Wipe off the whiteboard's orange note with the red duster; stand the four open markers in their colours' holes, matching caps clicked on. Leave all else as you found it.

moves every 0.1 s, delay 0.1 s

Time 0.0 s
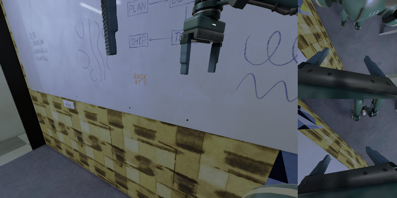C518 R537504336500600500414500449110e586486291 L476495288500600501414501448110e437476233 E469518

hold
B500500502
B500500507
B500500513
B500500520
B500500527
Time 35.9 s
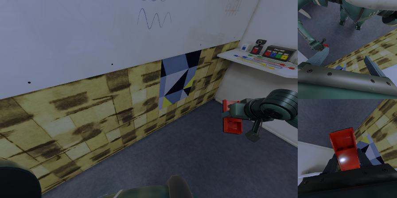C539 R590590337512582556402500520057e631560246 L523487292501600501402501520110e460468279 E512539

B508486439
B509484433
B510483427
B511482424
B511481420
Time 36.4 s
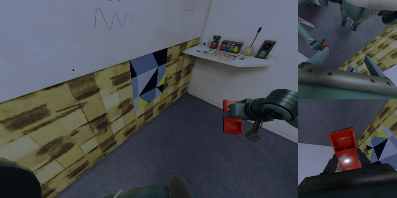C539 R590590337512582556402500520057e629560248 L523487292501600500402501520110e458468278 E512539

B511480419
B510481420
B510481422
B510482426
B510483430
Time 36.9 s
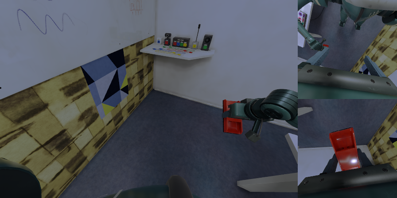C539 R590590337512582556402500520057e631560245 L523487292501600501402501520110e460468280 E512539

B509485434
B508487442
B507489450
B506490459
B504492469
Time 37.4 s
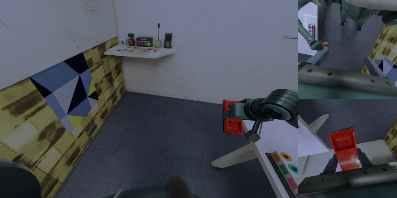C539 R590590337511582556402500520057e630560247 L523487292501600501402500520110e459468279 E512539

B503495478
B502498489
B501500494
B503500490
B506499480
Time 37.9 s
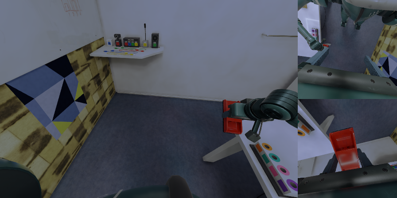C539 R590590337512582556402500520057e630560248 L523487292501600501402501520110e458468279 E512539

B509499469
B511498458
B514498449
B516498441
B518498435
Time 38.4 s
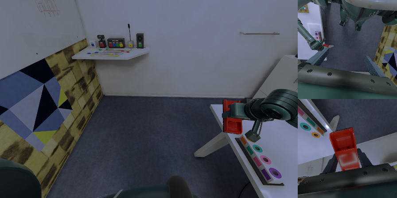C539 R590590337512582556402500520057e630560246 L523487292501600501402501520110e459468280 E512539

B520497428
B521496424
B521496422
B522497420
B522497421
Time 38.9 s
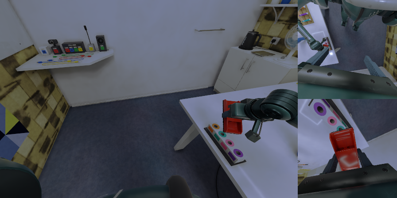C539 R590590337512582556402500520057e630560246 L523488292501600500402501520110e460468281 E512539

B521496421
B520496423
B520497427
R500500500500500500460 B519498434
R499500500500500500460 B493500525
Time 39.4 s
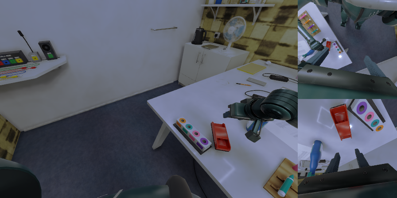C539 R590590337512582556402500520047e630560246 L523488292501600501402500520110e459468280 E512539

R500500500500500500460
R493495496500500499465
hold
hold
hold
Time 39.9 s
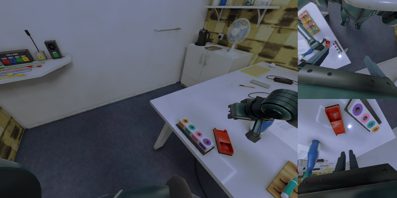C539 R590591337512582556402500521003e629560248 L523488292501600500402500520110e457468278 E512539

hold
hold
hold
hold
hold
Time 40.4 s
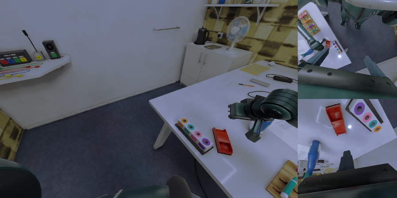C539 R590590337512582556402500521000e629560248 L523488292501600500402501520110e458468278 E512539

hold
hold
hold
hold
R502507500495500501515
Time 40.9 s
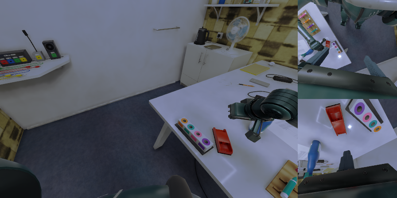C539 R590590337512582556402500521000e629560249 L523487292501600501402501520110e458468278 E512539

R504515500489500502531
R505519500486501503500
R504518500486501503539
R504518500487501503500
R504517500487501503536
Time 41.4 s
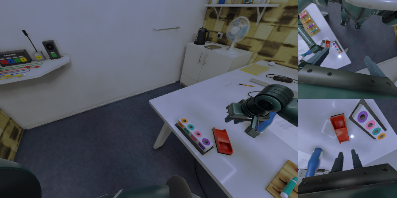C539 R592599337508593536402500522034e626562254 L523487292501600501402501520110e458468278 E512539

R505517500487500503500
R505517500487500503533
R505517499487501502500
R505517499487501502531
R504516500487501503500
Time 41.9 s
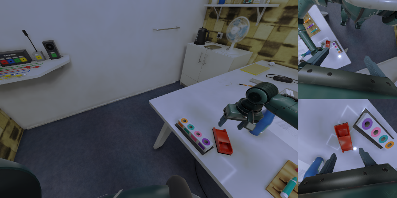C539 R595609337502600509403500523084e622564262 L523487292501600501402501520110e458468278 E512539

R504515500488501503500
R503509500492500502500
R501503500
hold
hold
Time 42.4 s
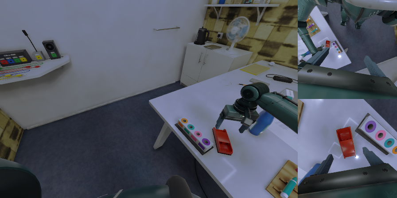C539 R596612337499600500403499523092e619565266 L523487292501600501402501520110e458468278 E512539

R500518499500500499494
R500536498500501499492
R500540497
R500533498
R499528499
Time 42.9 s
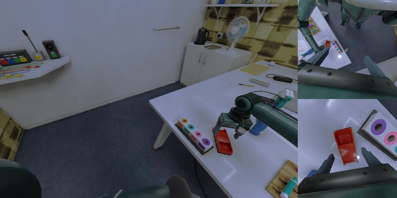C539 R596627336500600500403500524084e617570264 L523487292501600501402501520110e458468278 E512539

R500524500
R500514500
hold
hold
R500500500500500500460
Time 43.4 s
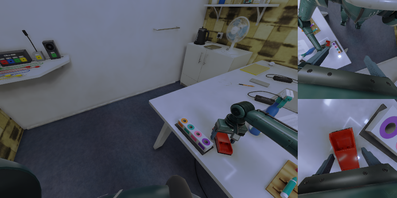C539 R596634336500600500403500524084e616573264 L523487292501600501402501520110e458468278 E512539

R500500500500500500460
R500500500500500500460
R500500500500500500460
R500500500500500500460
R500500500500500500490
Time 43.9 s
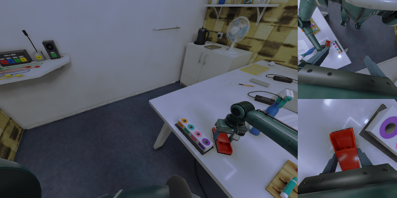C539 R596634336500600500403500524057e616573264 L523487292501600501402501520110e458468278 E512539

R500500500500500500490
R500500500500500500490
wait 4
R500484500e505491500
R500468500
R501460501
R501460500
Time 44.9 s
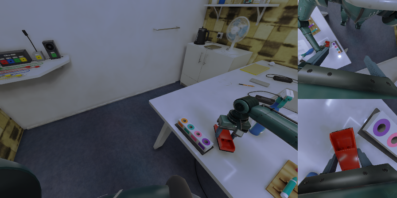C539 R596623336501600500403500524057e618568265 L523487292501600501402501520110e458468278 E512539

R500461500
R500464500
R500478500
R500493500
hold
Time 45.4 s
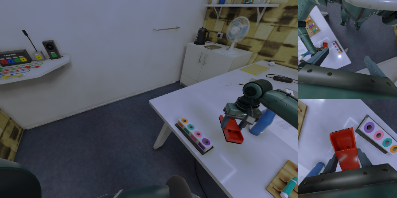C539 R596609336500600500403500524057e620563266 L523487292501600501402501520110e458468278 E512539

R500500501
B500500499
B502501489
B505502472
B509503455
B511504445
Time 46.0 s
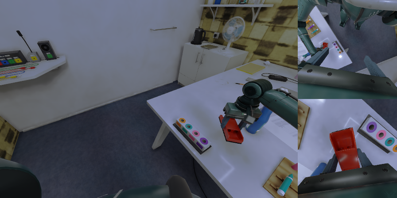C539 R596609336501600500403501524057e620563264 L523487292501600501402501520110e459468280 E512539

B512504442
B510504449
B507503464
B503501484
hold
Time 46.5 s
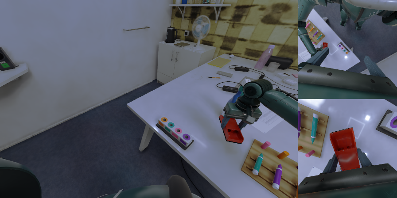C539 R596609336500600500403500524057e619563266 L523487292501600500402500520110e458468278 E512539

hold
hold
hold
E499500
E484501
E455502
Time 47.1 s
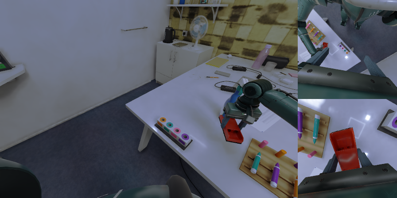C539 R595609337500600500403500523057e619563267 L522487293501600501402501518110e457468278 E511539

E420504
E393505
E380506
E386505
E409504
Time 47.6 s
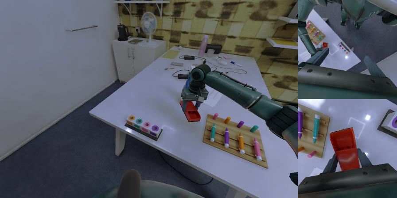C540 R538608368500600500403500477057e591563316 L493487296500600501404501473110e441468253 E485540

E445502
hold
hold
hold
hold
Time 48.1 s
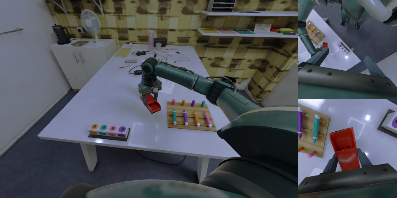C541 R502608373500600500412500453057e566563336 L477487292500600501414501450110e437468238 E470541

hold
hold
R521501491500504500500
R542502482500509500500
R553502478500510501500
R551502479499510500500
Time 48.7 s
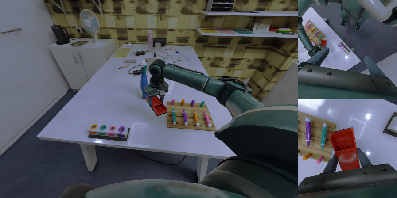C541 R516609367500600501407500462057e581562330 L477487292500600501414501450110e437468238 E470541

R551502479499510500500
R551502479500510500500
R551502478500510500500
R550502478499510500500
R550502479499510500500
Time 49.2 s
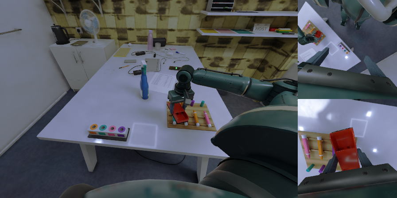C541 R544610355500600500402500480057e607549315 L477487292500600501414501450110e437468238 E470541

R550502479499510500500
R551502478500511500500
R551502478500511500500
R550502479499510500500e512458465
R550502479499510500500e508466466
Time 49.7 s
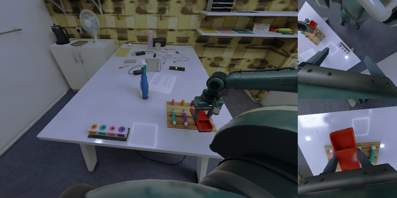C541 R571611344500600500400500500057e618525296 L477487292500600501414501450110e437468238 E470541

R550502479500510500500
R551502478500510500500
R551502478500510500500
R550503479499510500500
R548510480499509500500
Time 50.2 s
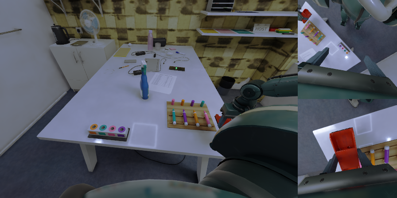C541 R598613333499600500402499519057e619510279 L477487292500600501414501450110e437468238 E470541

R542520483500508499500
R526535489500505499500
R511546494
R502540498
R500525500500501500500
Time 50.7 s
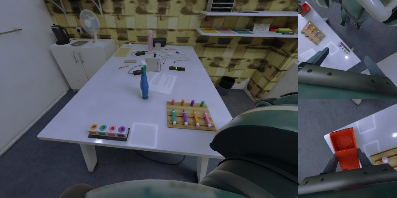C541 R611631328499600500404499527057e620516284 L477487292500600501414501450110e437468237 E470541

R500511500
R500503499500500500500
R499502500
hold
R499502500500500501533
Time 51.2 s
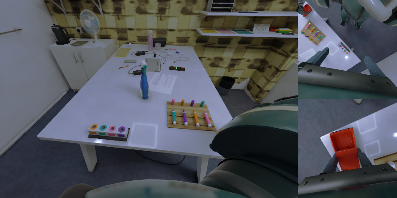C541 R611633328500600500404500528057e620517286 L477487292500600501414501450110e437468238 E470541

hold
hold
hold
hold
hold
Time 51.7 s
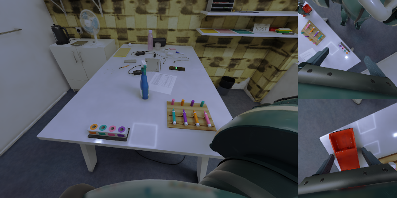C541 R611634328499600500404499528090e620518286 L477487292500600501414501450110e437468238 E470541

R500496500
R500478501e501489484
R500458501500500500497
R497449504498499500500
R491453509495498500488
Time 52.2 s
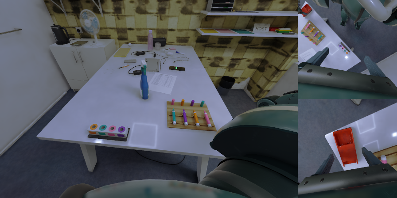C541 R610619329499600499404499527087e620510278 L477487292500600501414501450110e437468238 E470541

R482467519490497502500
R475481527486495503484
R470490532483494503500
R468493533483494503486
R467496535484495502500
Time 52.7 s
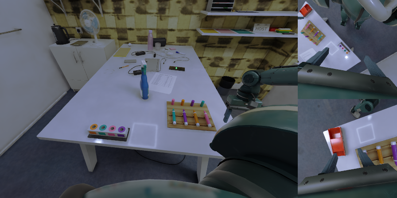C541 R597607342496597474402500518053e619521292 L477487292500600501414501450110e437468238 E470541

R467498536486495502493
R466502537488496502500
R467506537490497501497
R466509537492498501500
R468513535494498501500e455536539
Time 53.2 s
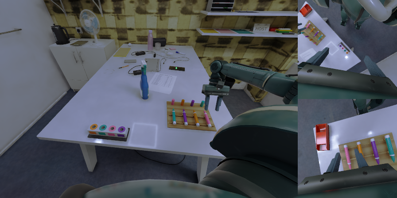C541 R579609362494589454401500511043e605552316 L477487292500600501414501450110e437468237 E470541

R475526525496498500500
R485535514
R494526506500499499500
R499510502
hold
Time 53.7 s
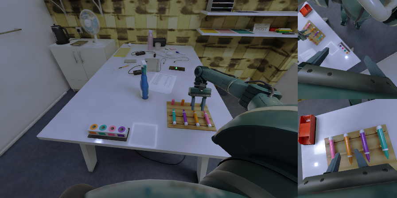C541 R571620369495586450400500509043e591561325 L477487292500600501414501450110e437468237 E470541

hold
R498514491500501500491
R496528482
R497529481500501500500
R498522486
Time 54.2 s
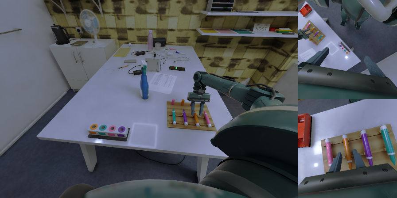C541 R570629364495587450401501510034e594563322 L477487292500600501414501450110e437468238 E470541

R499513492
hold
hold
R500499501500500501465
hold
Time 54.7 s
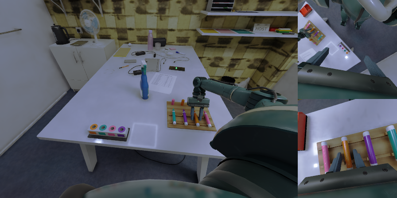C541 R570632362495587450401500511034e595564321 L477487292500600501414501450110e437468238 E470541

hold
hold
hold
hold
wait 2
R500482501502500500500
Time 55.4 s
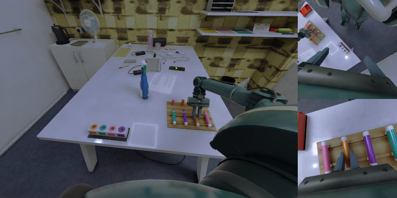C541 R570632362494586450401500511015e595564321 L477487292500600501414501450110e437468238 E470541

R498463501505499500500
R488457499510498501500
R475462497513497502500
R462475494514496503500
R452487492514496503500
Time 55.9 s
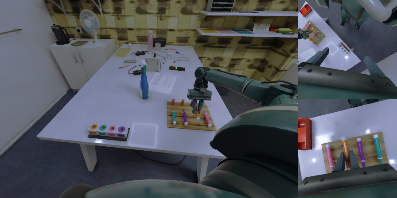C541 R563614361495593465400497507015e604554317 L477487292500600501414501450110e437468238 E470541

R448494491514496503500
R446496491515496503500
R446496490515496503500e491506507
R446496490515496503500
R447496491515497503500
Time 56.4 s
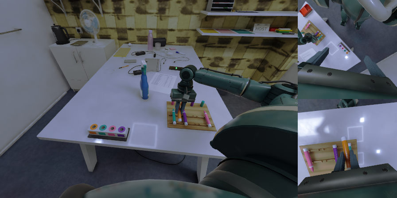C541 R534611356492599491400492497015e600557320 L477487292500600501414501450110e437468238 E470541

R447496491514497503500
R446494491514496503500
R446494490515496502500
R446495490515496502500
R446495490515496503500
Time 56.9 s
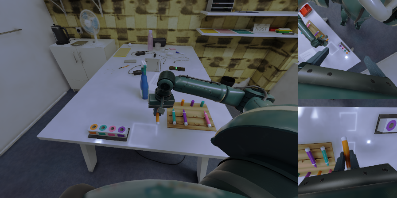C541 R506609351488598517401490488015e583568327 L477487292500600501414501450110e437468238 E470541

R447494491515496503500
R447494490515496503500e452512511
R447493490515496502500e451509509
R447493490515496502500e449508506
R446493490514496503500e448507502
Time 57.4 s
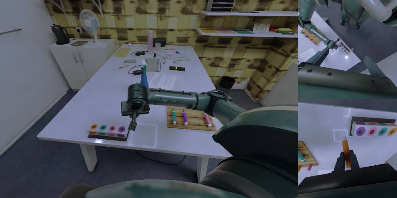C541 R477606345482589542403491478015e556575332 L477487292500600501414501450110e437468238 E470541

R446494489514496503500e448504499
R446493489515496503500
R447493489515496502500
R447493489515496502500
R447493490515496503500e453494488
